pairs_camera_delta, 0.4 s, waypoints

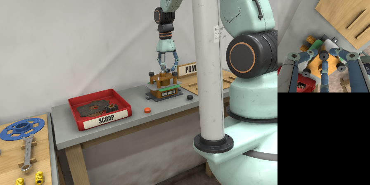R 139 -115 1032, 9 93 37, 56 26 -79, 34, tips 0 -26 146, 24 12 146, -17 14 145. Base. Camera 408, -9 -92 -38

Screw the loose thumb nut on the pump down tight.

position x=-2 y=-9 z=-5 rotation rx=+0.0 ry=+0.0 rz=+0.0 grip=+5 thumb thumb_x=+0 thumb_y=-1 thumb_z=+0 index index_x=-1 index_y=+1 index_z=+1 middle middle_x=-11 middle_y=-1 middle_z=+2 | base forward=+0 left=+0 turn_left=+0.0
